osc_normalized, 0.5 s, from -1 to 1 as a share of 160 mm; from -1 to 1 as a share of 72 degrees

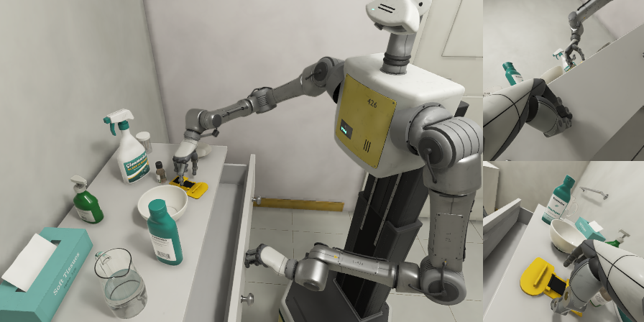R 615 -306 226, 6 16 -99, 72 67 15, 47, tips 12 8 134, 16 95 135, 7 47 80, -11 43 71. L 477 24 66, 51 -49 -70, -51 49 -71, 0, tips 17 -42 134, 25 -52 135, 7 -52 134, -11 -50 129. Camera 706 653 984, -25 -77 -59, -95 32 -2

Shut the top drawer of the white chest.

[0.000, -0.001, -0.001, 0.000, 0.000, 0.000, 0.07, -0.001, -0.006, 0.002, 0.000, 0.000, 0.000, 0.000, 0.000, 0.000, 0.000, 0.000, 0.000, 0.428, -0.193, -0.001, 0.000, 0.000, 0.000, 1.00, 0.000, 0.000, 0.000, 0.000, 0.000, 0.000, 0.000, 0.000, 0.000, 0.000, 0.000, 0.000]
